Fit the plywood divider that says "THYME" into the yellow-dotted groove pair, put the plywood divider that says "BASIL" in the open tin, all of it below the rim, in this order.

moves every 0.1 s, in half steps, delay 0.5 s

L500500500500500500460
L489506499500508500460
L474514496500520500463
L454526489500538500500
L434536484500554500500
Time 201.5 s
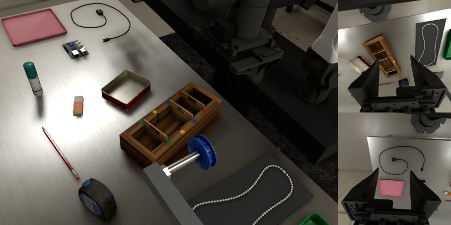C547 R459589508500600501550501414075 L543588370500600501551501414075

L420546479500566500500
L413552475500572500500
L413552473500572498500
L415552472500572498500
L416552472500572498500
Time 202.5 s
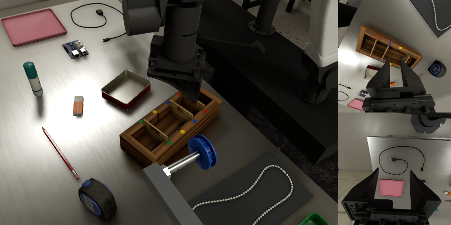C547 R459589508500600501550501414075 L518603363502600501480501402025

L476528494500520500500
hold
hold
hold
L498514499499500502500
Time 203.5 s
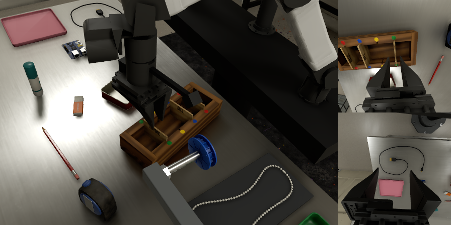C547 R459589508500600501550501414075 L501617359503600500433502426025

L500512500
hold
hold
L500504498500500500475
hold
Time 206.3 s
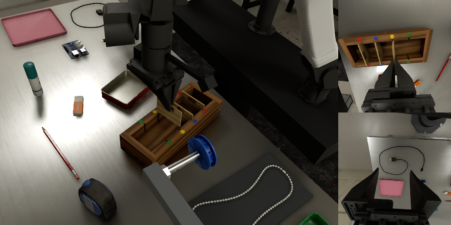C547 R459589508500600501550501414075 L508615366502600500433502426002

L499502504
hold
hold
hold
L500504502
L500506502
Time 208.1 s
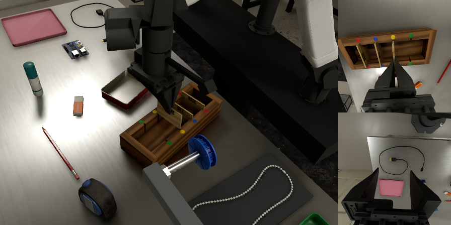C547 R459589508500600501550501414075 L508617367502600500434502425002

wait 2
L500506500
L500500500
L500496500
L500494502
L500500500
L500504500
L500508500
L500508498
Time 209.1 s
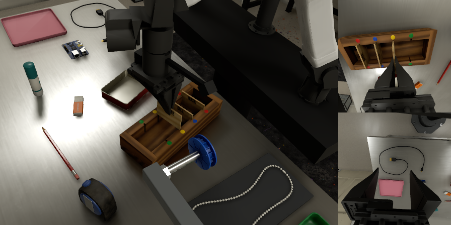C547 R459589508500600501550501414075 L508618366502600500434502425002

L500510498
hold
L500506500
hold
hold
L502512500
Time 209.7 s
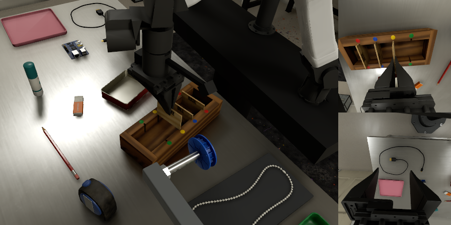C547 R459589508500600501550501414075 L508618366502600500434502425002

L502520500502500500500
L500526500
L499528502
L498526500500502502500
L500522498
L498516499
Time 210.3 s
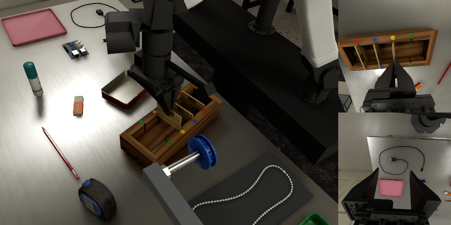C547 R459589508500600501550501414075 L508619366502600500434502425002

L498512500
L498508500
L498508500
hold
hold
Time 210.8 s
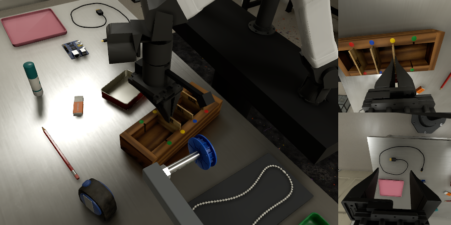C547 R459589508500600501550501414075 L508624366502600501434502425002

L500500500500500500500
hold
hold
hold
L500502500500500500523
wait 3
L500498500
L498490499
L498480499502500501500
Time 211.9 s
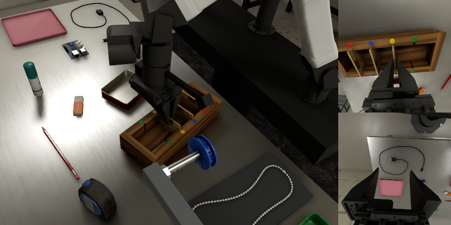C547 R459589508500600501550501414075 L508625366502600500433501425020

L500468498
L505458503500500500500
L513452511
L527456524498498500500
L545468546
L557484562
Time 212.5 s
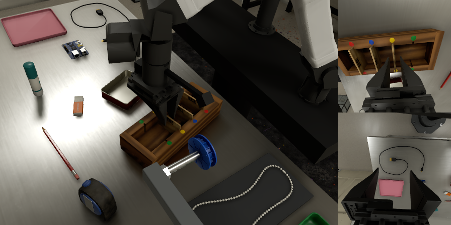C547 R459589508500600501550501414075 L508623366501600501434502425025

L560494565498500500500
L549502554
L534510537
L519512520
L508508508
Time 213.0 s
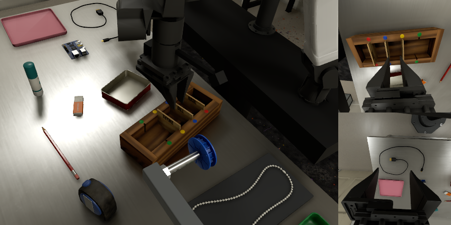C547 R459589508500600501550501414075 L514614372501600501434501425025

hold
L500500498
hold
L500504500498498500500
L500514500
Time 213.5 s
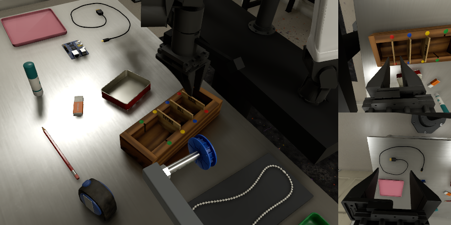C547 R459589508500600501550501414075 L523616382501600500433501426025

L502524501498498499500
L502532501
L502532501
L500526502
L500518500
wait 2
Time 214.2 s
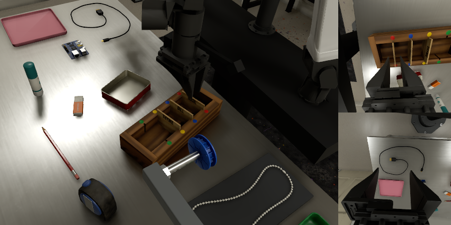C547 R459589508500600501550501414075 L523618382501600500434501425025

L500502500
L500502500500500500475
hold
hold
hold
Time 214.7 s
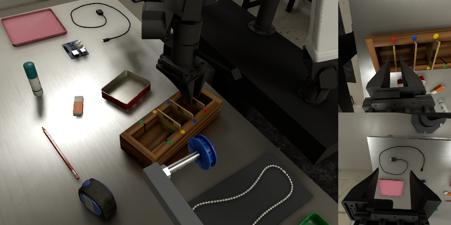C547 R459589508500600501550501414075 L523623383502600500434501425025

hold
hold
hold
L500492502
L499482502
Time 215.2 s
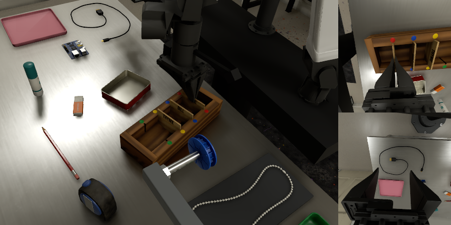C547 R459589508500600501550501414075 L523623383502600500434501425002

L498472500
L500466500
L500462500
L499458502
L497452503
L495446503499498502500
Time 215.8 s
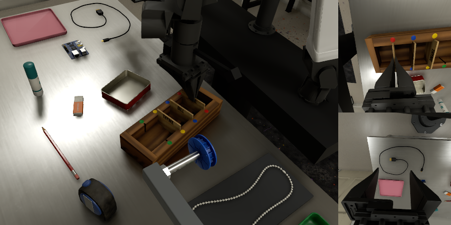C547 R459589508500600501550501414075 L523622383502600500434501425002

L480442511491498506500
L464444520485496512500
L445466526478494518500
L435492527472494521500
L431510530470494522500
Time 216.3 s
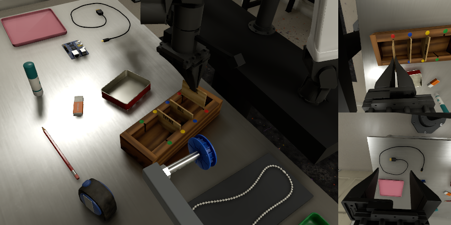C547 R459589508500600501550501414075 L522613383502600500434501425002

L432516532471494524500
L430518532471494524500
L430518532469494524500
L429520528469494524500
L430522526471494524500
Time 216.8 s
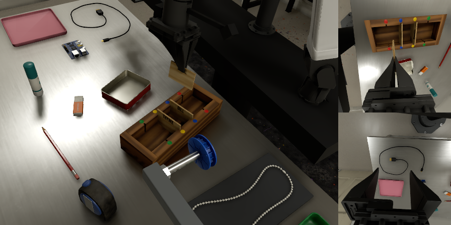C547 R459589508500600501550501414075 L513604387491599487436484424002

L431528528471494524500
L433534529470494522500
L443548527474494521500
L456558521480496518500
L470554514485498512500
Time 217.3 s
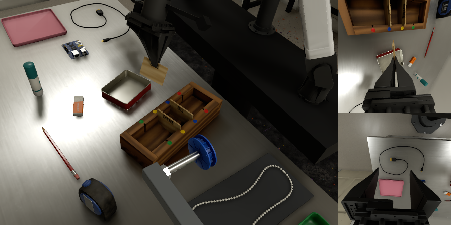C547 R459589508500600501550501414075 L497608395475589463445455429002

L481540507488498509500
L490522502
hold
hold
hold
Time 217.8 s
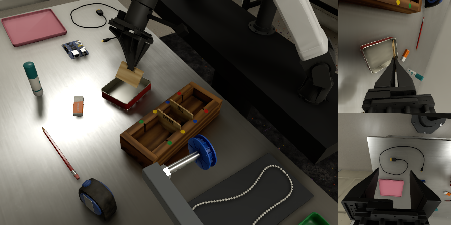C547 R459589508500600501550501414075 L483618401463575445457433439002

L495508495499498502500
L492516492
L492522494496498501500
L494524493
L497522495
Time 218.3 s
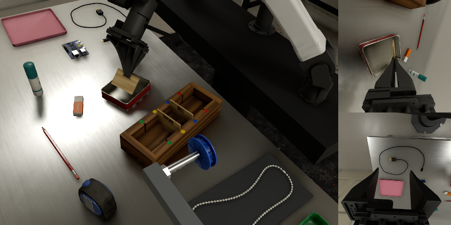C547 R459589508500600501550501414075 L481623402461570441459429442002

L497518497
L499516496
L499512496
hold
hold
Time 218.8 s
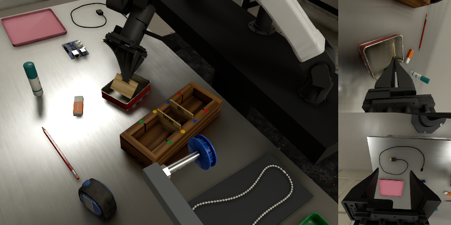C547 R459589508500600501550501414075 L480627400461570440460428443002

hold
L500502498498500499511
hold
hold
hold
L502494501498500500500
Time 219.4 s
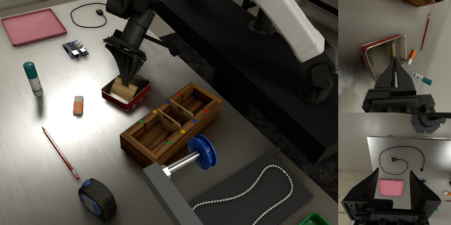C547 R459589508500600501550501414075 L479630400461570440461428443002

L507486511
L511474520500500502500
L516458529
L521440534
L525424533
L524416531499500502540
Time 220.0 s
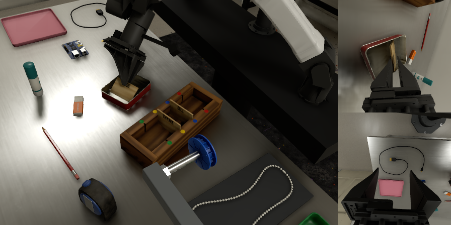C547 R459589508500600501550501414075 L480630401461570440460428443013

L523418527499500502540
L520432524498500500540
L513448519498498500526
L505466511
hold
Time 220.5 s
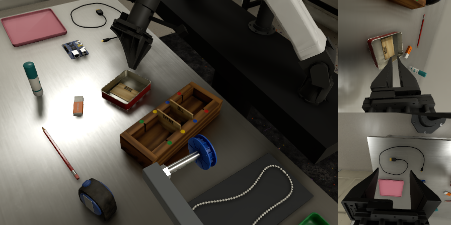C547 R459589508500600501550501414075 L484618408460570440460428443015

hold
hold
hold
hold
hold
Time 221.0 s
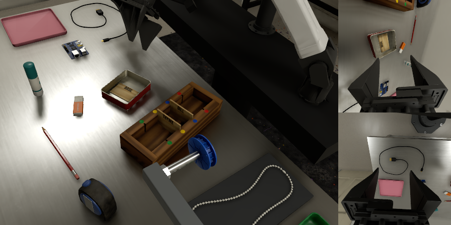C547 R459589508500600501550501414075 L487605413460569440461428443075

hold
hold
hold
hold
hold
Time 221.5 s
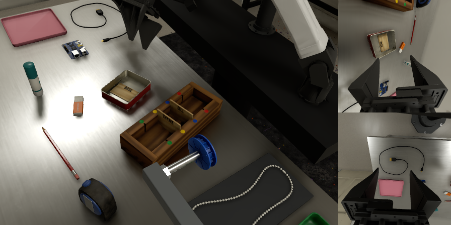C547 R459589508500600501550501414075 L487605413460569440460428443075

hold
hold
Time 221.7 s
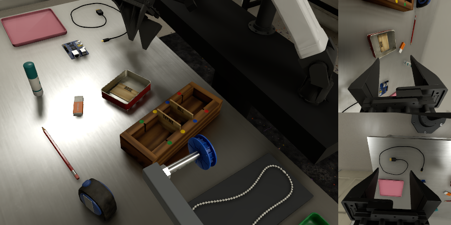C547 R459589508500600501550501414075 L487605413460569440460428443075

hold
hold
hold
L502500500
done
